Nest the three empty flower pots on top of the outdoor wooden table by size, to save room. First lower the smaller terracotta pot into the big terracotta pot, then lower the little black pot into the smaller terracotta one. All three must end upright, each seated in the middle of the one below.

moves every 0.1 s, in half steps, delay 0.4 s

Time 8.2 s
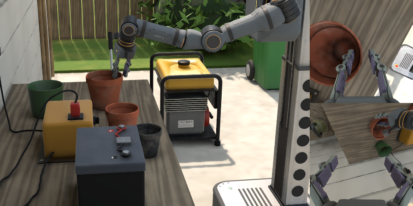C520 R464576805476595482495480402106e541570834 L465651762480593530583500555036e557610748

hold
hold
L519498497
L532498493
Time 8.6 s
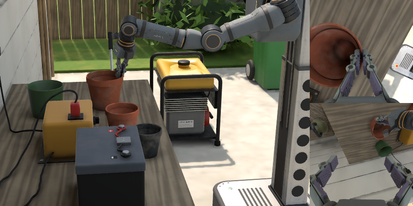C520 R464576805476595482495480402106e541570834 L465651762480593530584500555005e557610748

L543498488
L546496486
L545496487
L537496491
L524498494
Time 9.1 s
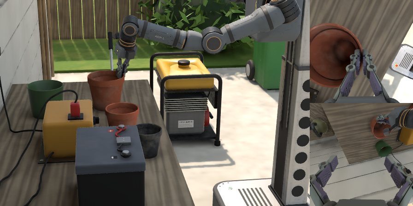C520 R464576805476595482495480402106e541571834 L467651762480593530584500555005e559613748

hold
L507496499
hold
hold
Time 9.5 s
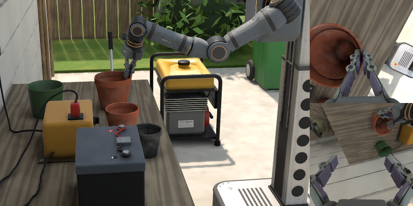C520 R464576805476595482495480402106e541570834 L474651759480593530583500555005e564622748

L503496500500500500522
L503494500
L503492500
L503486500500498500500
L503468497
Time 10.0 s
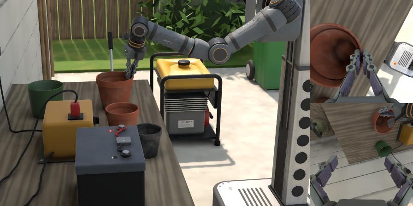C520 R464576805476595482495480402106e541570834 L475651759480593530584500555005e564623747

L502444490
L502422472500496500500
L501414453500492500500
L501424435500478500500
